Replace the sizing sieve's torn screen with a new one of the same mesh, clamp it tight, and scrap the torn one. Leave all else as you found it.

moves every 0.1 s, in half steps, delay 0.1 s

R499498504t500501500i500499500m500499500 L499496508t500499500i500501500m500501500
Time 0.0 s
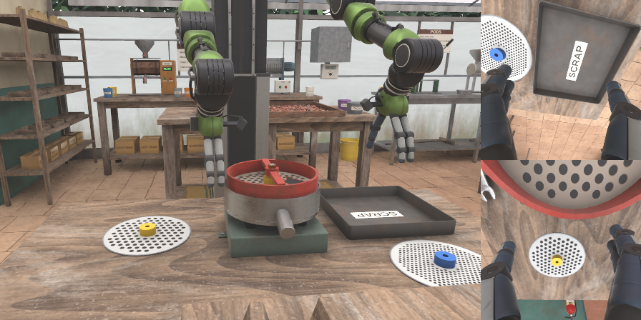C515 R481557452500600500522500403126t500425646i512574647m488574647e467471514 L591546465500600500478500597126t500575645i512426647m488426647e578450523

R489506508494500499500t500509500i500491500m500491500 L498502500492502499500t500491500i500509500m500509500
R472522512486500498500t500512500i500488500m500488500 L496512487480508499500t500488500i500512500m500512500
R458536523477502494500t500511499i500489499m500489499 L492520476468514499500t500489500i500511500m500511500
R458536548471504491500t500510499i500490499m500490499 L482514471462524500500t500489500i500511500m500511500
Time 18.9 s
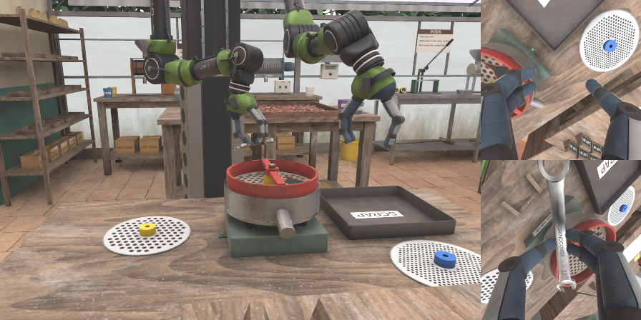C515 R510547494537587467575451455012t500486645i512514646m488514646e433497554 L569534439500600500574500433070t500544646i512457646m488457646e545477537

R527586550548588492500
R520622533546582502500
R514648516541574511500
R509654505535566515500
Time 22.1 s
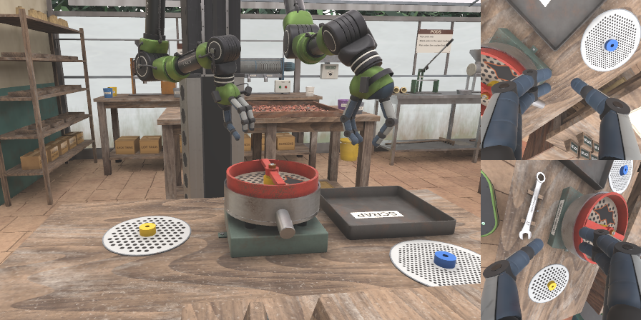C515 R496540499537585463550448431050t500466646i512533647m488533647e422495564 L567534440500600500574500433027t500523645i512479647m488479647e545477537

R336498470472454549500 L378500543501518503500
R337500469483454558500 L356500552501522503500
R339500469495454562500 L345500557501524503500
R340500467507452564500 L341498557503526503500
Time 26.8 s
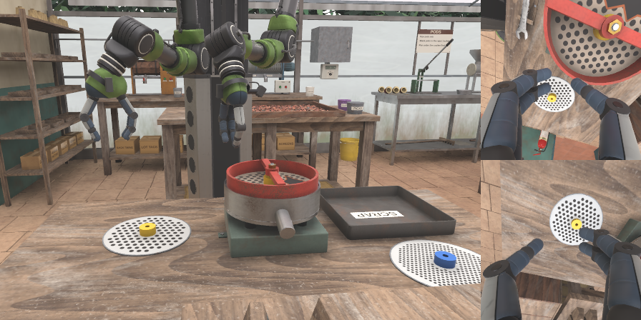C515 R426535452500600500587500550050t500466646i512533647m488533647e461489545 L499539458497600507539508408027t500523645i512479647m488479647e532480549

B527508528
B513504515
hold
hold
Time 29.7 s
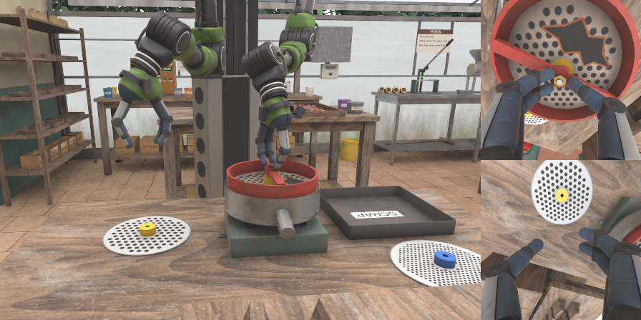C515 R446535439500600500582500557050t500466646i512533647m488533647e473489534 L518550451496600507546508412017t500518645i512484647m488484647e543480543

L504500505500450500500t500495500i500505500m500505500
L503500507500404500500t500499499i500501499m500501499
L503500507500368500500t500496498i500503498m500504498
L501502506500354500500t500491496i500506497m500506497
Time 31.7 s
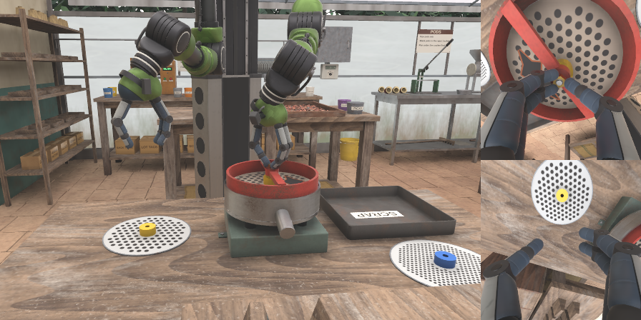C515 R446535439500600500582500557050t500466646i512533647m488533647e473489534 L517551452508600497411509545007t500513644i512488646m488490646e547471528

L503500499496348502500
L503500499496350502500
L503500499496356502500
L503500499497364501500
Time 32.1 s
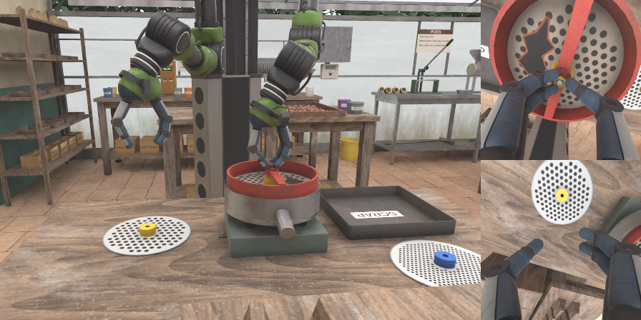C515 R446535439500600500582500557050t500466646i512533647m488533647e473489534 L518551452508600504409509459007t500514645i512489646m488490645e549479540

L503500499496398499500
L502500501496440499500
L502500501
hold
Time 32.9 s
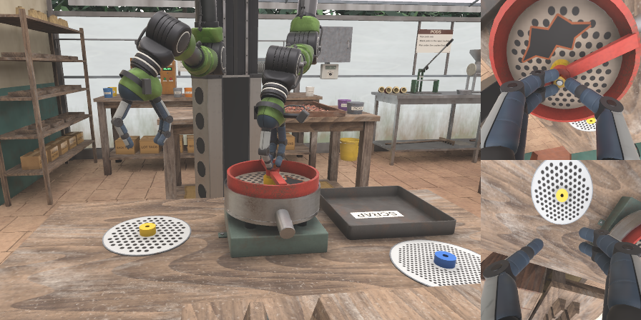C515 R446535439500600500582500557050t500466646i512533647m488533647e473489534 L518551451503600507454508412007t500514645i512489646m488490645e548482546

L501496503500548500500t500502500i500498500m500498500
L499498504500580500500t500503500i500497500m500497500
L499498504500612500500t500503500i500496500m500496500
L499498504500634500500t500503500i500497500
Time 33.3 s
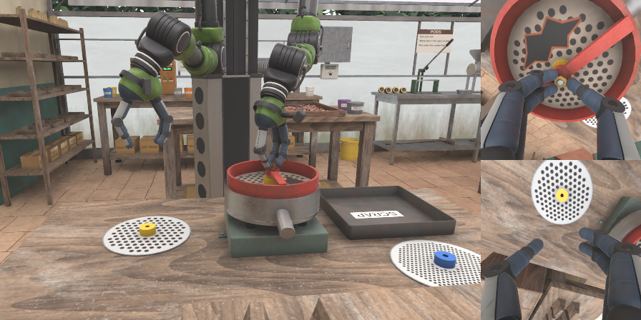C515 R446535439500600500582500557050t500466646i512533647m488533647e473489534 L518550452506600506432508427012t500517645i512487646m488488645e549481544

L498496503499642502500
L498498503499646502500
L498498503499646502500i500498500m500497501
L499498504500646500500m500496501
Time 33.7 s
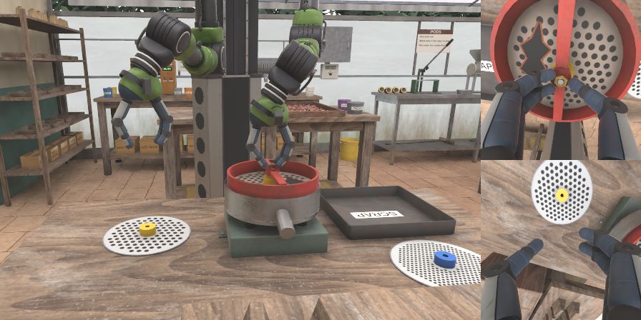C515 R446535438500600500582500557050t500466646i512533647m488533647e473489534 L518551452508600500400508499017t500519645i512484646m488486645e549476536

L501496506502644501500i500498501
L503496507502644501500i500498501
L503496507502644501500
L503496507500646500500m500499500
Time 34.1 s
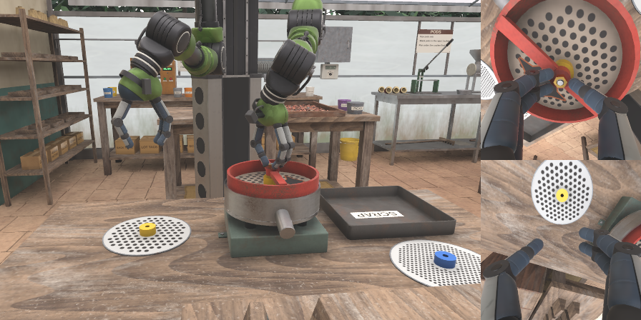C515 R446535439500600500582500557050t500466646i512533647m488533647e473489534 L518551452505600493435508575020t500519645i512482647m488482646e545467523

L502496504501646498500
L502498504501644498500
L502496504501644498500
L502498504501644498500
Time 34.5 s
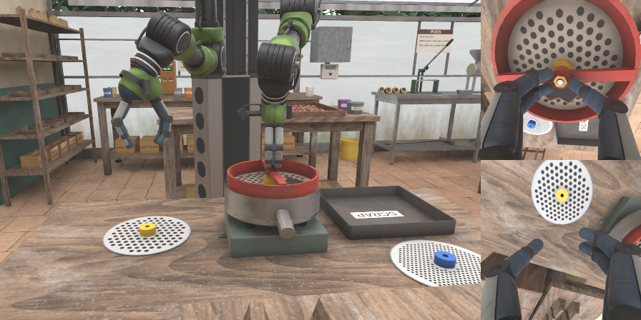C515 R446535439500600500582500557050t500466646i512533647m488533647e473489534 L518551452499600492514508599021t500519645i512481647m488481646e539457515

L503496502501646498500
L503498502499646497500
L503498502498646499500
L502498504498644499500
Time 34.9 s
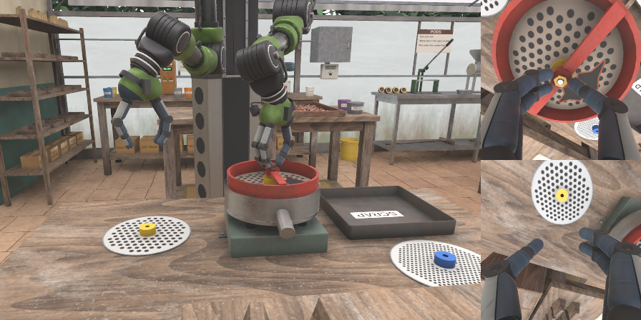C515 R446535439500600500582500557050t500466646i512533647m488533647e473489534 L518550452493600496584508553021t500519645i512481647m488481646e536462521

L502498501499644497500
L502498501499644497500
L500498500498646499500
L499498502498646499500
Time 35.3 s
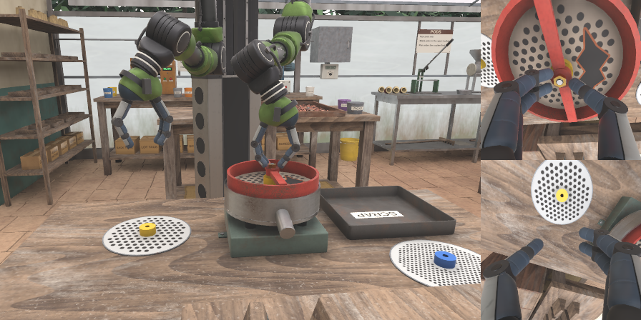C515 R446535439500600500582500557050t500466646i512533647m488533647e473489534 L518550452492600502595508471021t500519645i512481647m488481646e538473533

L499498502498636499500
L500498500497596498500
L502498501497550501500
hold
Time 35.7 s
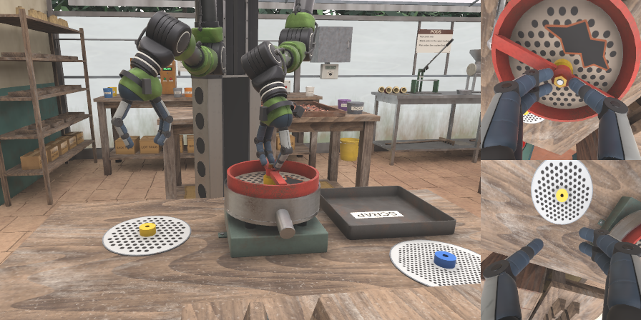C515 R446535439500600500582500557050t500466646i512533647m488533647e473489534 L518550452497600507547508412021t500519645i512481647m488481646e543480543

hold
L501500503500500500500
Lt500497500i500504500m500503500
L501500503500498500500t500496500i500505500m500504500
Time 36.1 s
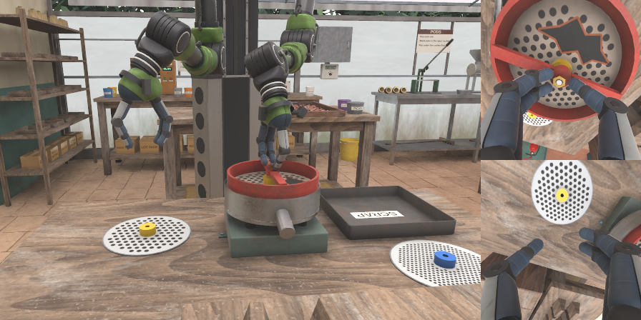C515 R446535438500600500582500557050t500466646i512533647m488533647e473489534 L518550451497600507540507409021t500519645i512481647m488481646e544480544

L499502504500496500500i500505500
L499502504500494500500t500496501i500505500m500504501
L499504504501486498500t500496501i500505500m500504501
L502502504501446498500t500496500m500505500
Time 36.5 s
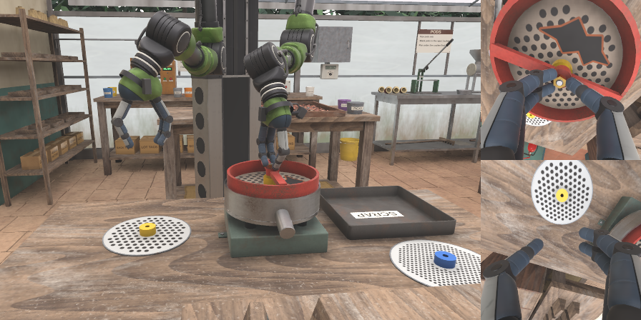C515 R446535439500600500582500557050t500466646i512533647m488533647e473489534 L518551451497600507542507410012t500515646i512487647m488485647e544480543

L503504507500400500500t500497498i500503498m500502498
L503504507500366500500t500494497i500506497m500504497
L502504508500352500500t500491496i500507497m500506497
L502502508501348498500t500491496i500507497
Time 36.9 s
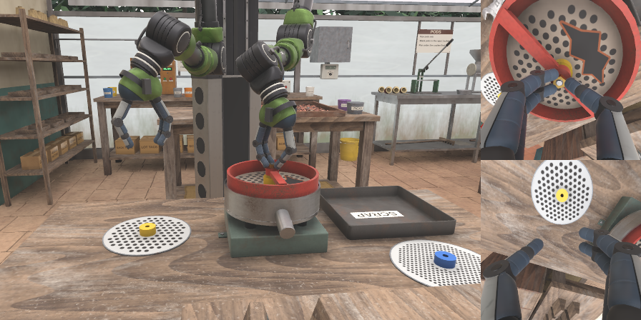C515 R446535438500600500582500557050t500466646i512533647m488533647e473489534 L519551452493600504584508446008t500514645i512488646m488488646e541477538

L502502508501348498500t500491496i500507497
L500500507501348498500
L499500509503348499500
L497500508503348499500
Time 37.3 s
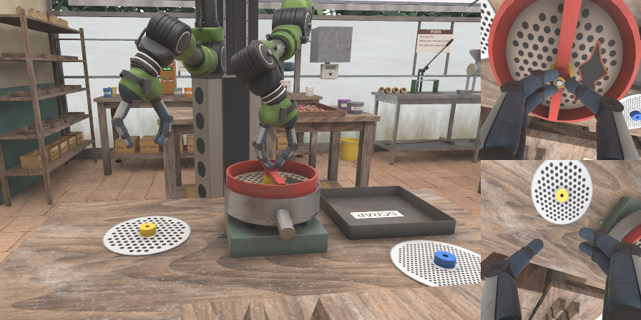C515 R446535439500600500582500557050t500466646i512533647m488533647e473489534 L519551452493600497595508531007t500513644i512489645m488489645e536467526

L498500506502348501500
L497500508502348501500
L497500505502346501500
L497500505502346501500
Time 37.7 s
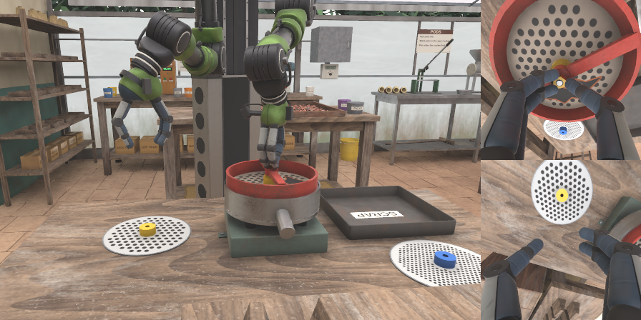C515 R446535439500600500582500557050t500466646i512533647m488533647e473489534 L518551452498600492535508593008t500514644i512489646m488490645e536456515

L498500503502346501500
L498500503499348502500
L496500502499348502500
L497500501499348502500
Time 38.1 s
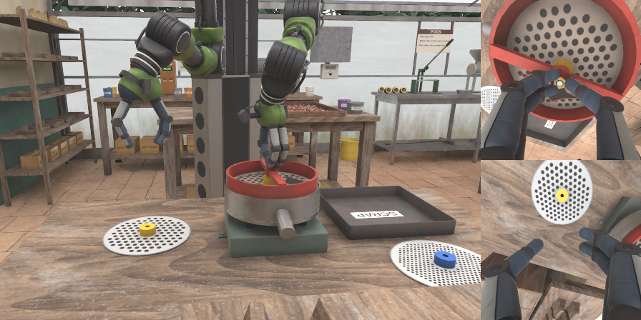C515 R446535439500600500582500557050t500466646i512533647m488533647e473489534 L518551452505600493449508586007t500513644i512489645m488490645e543462518

L497500501499348502500
L500500500499348502500
L500502500499348502500
L502502501498346503500
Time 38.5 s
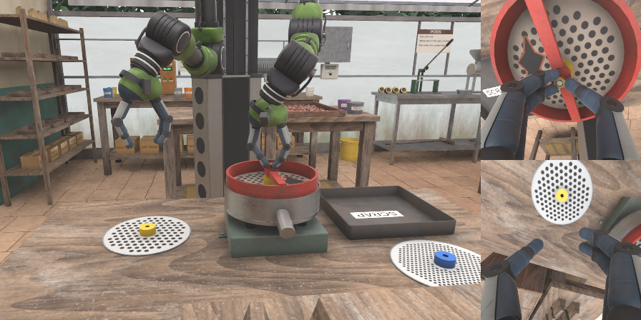C515 R446535439500600500582500557050t500466646i512533647m488533647e473489534 L517551452509600500401509515008t500514644i512489646m488489645e547473530

L503500499497348501500
L502500501497354501500
L502500501497362501500
L502500501494396501500
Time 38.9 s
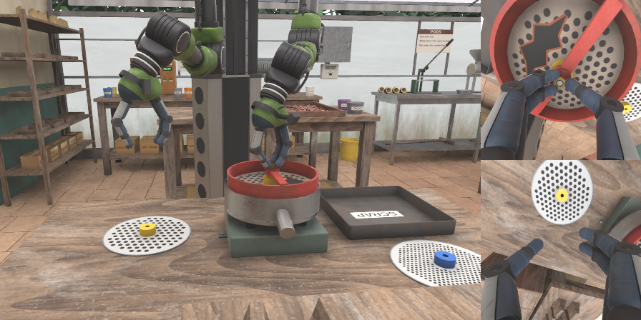C515 R446535439500600500582500557050t500466646i512533647m488533647e473489534 L518551452506600507426509434007t500514644i512489645m488490645e549480542

L502500501496440499500
hold
hold
hold
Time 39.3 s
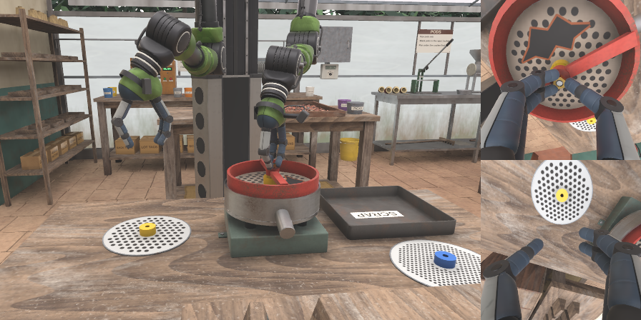C515 R446535439500600500582500557050t500466646i512533647m488533647e473489534 L518551451504600507454508411007t500513644i512489645m488489645e548482545

L501498503500508500500t500492497i500506498
L499496504500518500500t500496499i500503499m500502499
L499496504500532500500t500501500i500499500m500499500
L499498504500546500500t500502500i500498500m500498500
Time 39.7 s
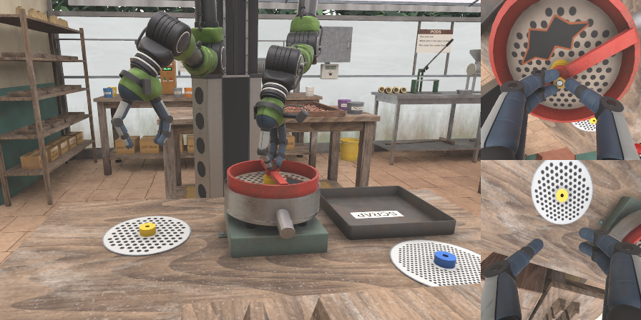C515 R446535438500600500582500557050t500466646i512533647m488533647e473489534 L518551452504600507449508414007t500514644i512489646m488489645e548482545

L499498504500578500500t500503500i500497500m500497500
L499498504500610500500t500503500i500497500m500496500
L498498506502634501500
L498498503501644503500
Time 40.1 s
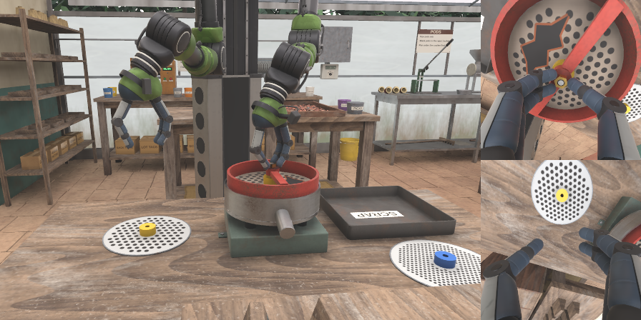C515 R446535439500600500582500557050t500466646i512533647m488533647e473489534 L518551452508600504415509448015t500518645i512486646m488486645e549480543

L499498504501646503500
L499498504501646503500i500498500m500498500
L499496504501646503500i500497500
L501496506502646501500t500501501m500498501
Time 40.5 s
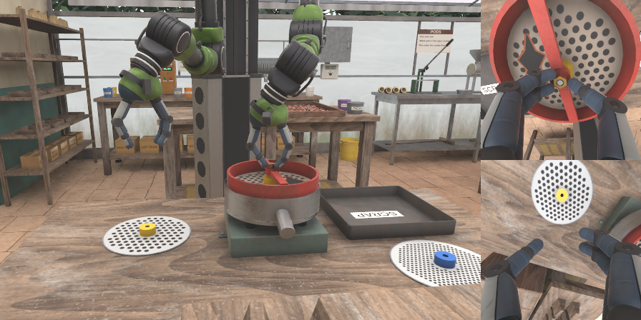C515 R446535438500600500582500557050t500466646i512533647m488533647e473489534 L518551452508600498405508531017t500518645i512484646m488484645e548474532

L501496506502644501500m500498501
L501498506502644501500t500501501i500499501
L501496506502644501500t500501500
L503496507502646501500i500499500m500499500
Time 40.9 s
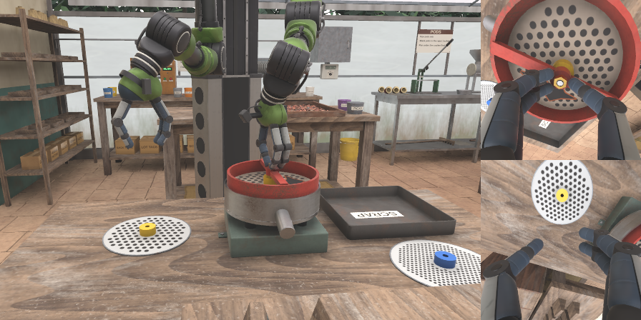C515 R446535439500600500582500557050t500466646i512533647m488533647e473489534 L518551452503600493462508592020t500519646i512482646m488482646e543463520

L504496505500646500500
L504496505501644498500
L502498504501644498500
L503498502501644498500
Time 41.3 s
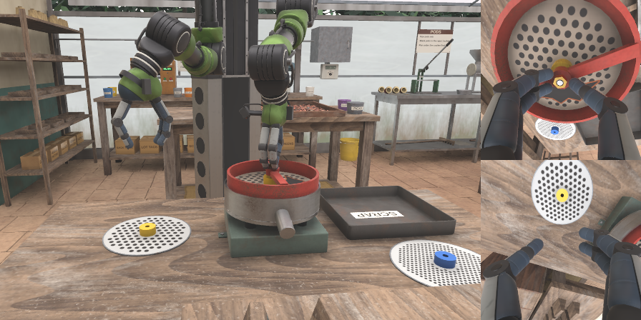C515 R446535438500600500582500557050t500466646i512533647m488533647e473489534 L518551452496600493545508589021t500520645i512481646m488481646e537457515

L503498502500646500500
L503498502500646500500
L502498501498646499500
L502498501498644499500
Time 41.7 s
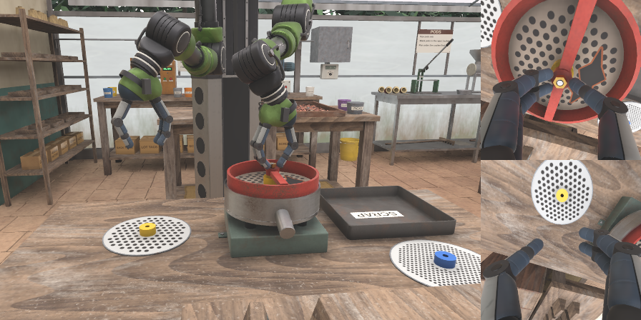C515 R446535439500600500582500557050t500466646i512533647m488533647e473489534 L518551452492600499597508524022t500520645i512481646m488481646e536465524

L502498501498644499500
L499498502498644499500
L499498502498646499500
L499498502498638499500
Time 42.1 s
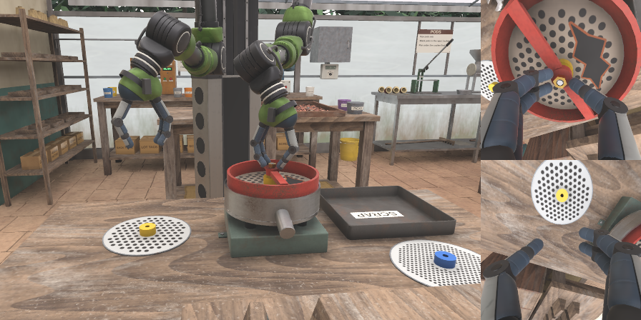C515 R446535439500600500582500557050t500466646i512533647m488533647e473489534 L518551452493600505581509442022t500520645i512481646m488481646e539475536

L502498501497596498500
L502498501497550498500
hold
hold
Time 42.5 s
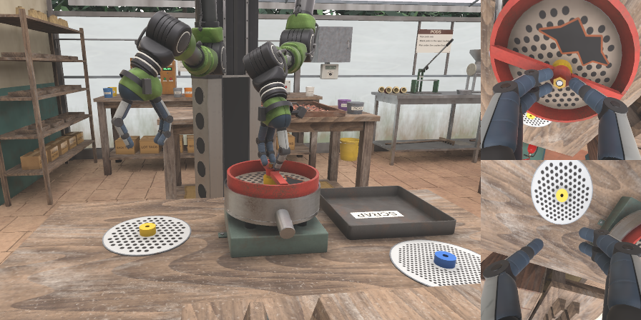C515 R446535439500600500582500557050t500466646i512533647m488533647e473489534 L518550451498600507541507409022t500520645i512481646m488481646e543480543

hold
hold
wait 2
L501500506
hold
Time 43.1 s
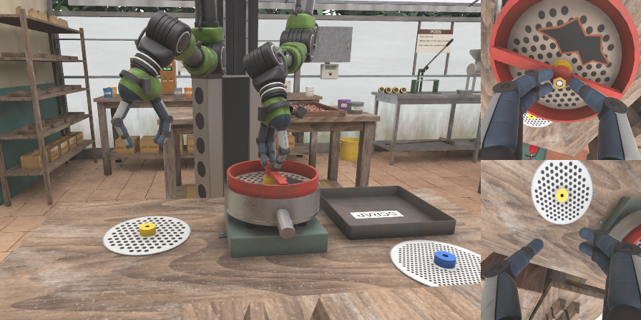C515 R446535439500600500582500557050t500466646i512533647m488533647e473489534 L518551452498600507540507409022t500520645i512481646m488481646e544480544

hold
hold
L499498502501498503500t500496500i500503500m500504500
L499498502501496503500t500495500i500504500
L500498500501494503500t500495500m500504500
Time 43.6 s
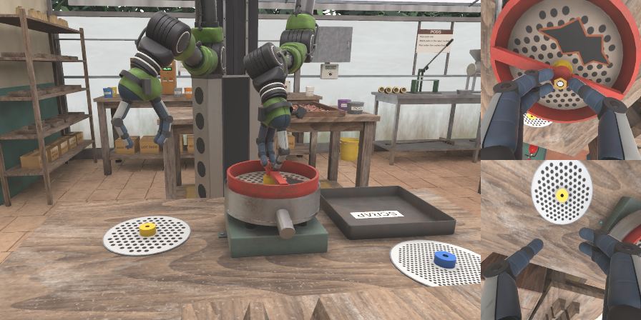C515 R446535439500600500582500557050t500466646i512533647m488533647e473489534 L518551452497600507541508409018t500518645i512482646m488483646e544480544

L502500501500486500500t500495500i500504500m500505500
L502500504502446501500t500495500i500504500
L501500506502400501500t500499500i500504500m500504500
L503500507502366501500t500499500i500499500m500501500
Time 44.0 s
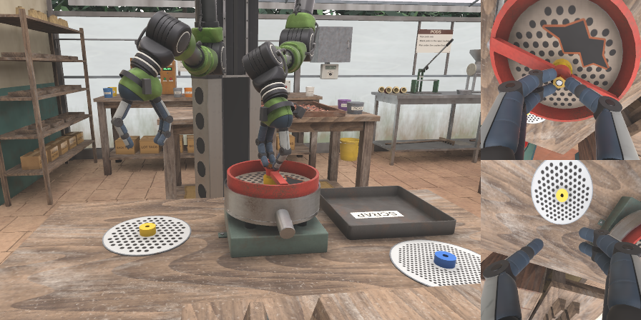C515 R446535439500600500582500557050t500466646i512533647m488533647e473489534 L518550451495600507556509418010t500514646i512486646m488487647e543479542

L502502508501352498500t500494498i500502499m500502499
L502502508502350497500t500489496i500505498m500505498
L501502510502350497500t500488495i500508497m500507497
L500500512504350498500i500508497
